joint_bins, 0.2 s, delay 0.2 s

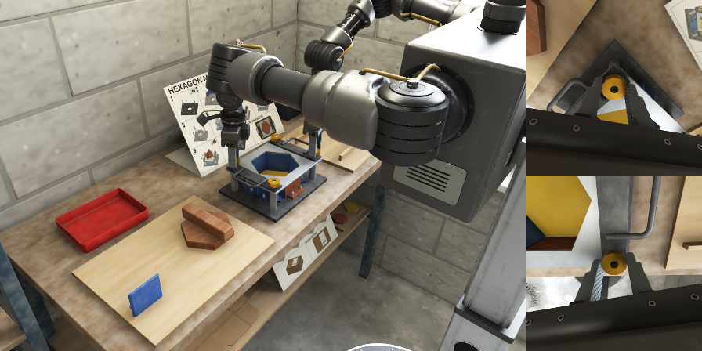R joints 100 12 -128 104 -53 1 -16, 479 -128 122, 0 0 -100, 27 -96 0, 33. L joints 88 1 -111 56 -71 9 1, 615 83 121, 0 0 -100, 56 -83 0, 32. Torso joints 857. Camera -144 808 786, 55 -62 -57, -74 -67 1

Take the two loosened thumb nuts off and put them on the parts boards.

127 129 130 128 126 127 46 1 128 128 127 128 129 129 209 0 129
